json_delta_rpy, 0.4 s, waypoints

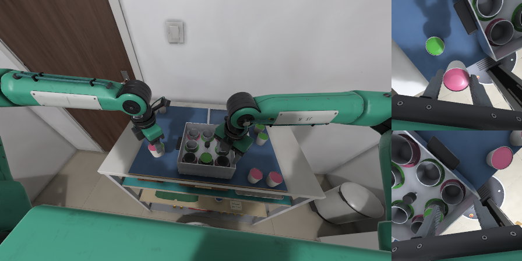R 406 -77 149, -1 0 -100, -61 -79 0, 62. L 406 194 167, 1 -1 -100, -66 -75 0, 48. Base. Camera 133 10 567, 67 7 -74, 11 -99 0

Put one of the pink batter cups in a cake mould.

{"right": {"position": {"x": -14.1, "y": -94.5, "z": -9.9}, "rotation": {"roll": -0.4, "pitch": -0.1, "yaw": -4.2}}, "left": {"position": {"x": 6.7, "y": -82.9, "z": 31.6}, "rotation": {"roll": -0.2, "pitch": 0.5, "yaw": -1.9}, "grip": 0.40}, "base": {"forward": -0.1, "left": 0.2, "turn_left": 0.0}}
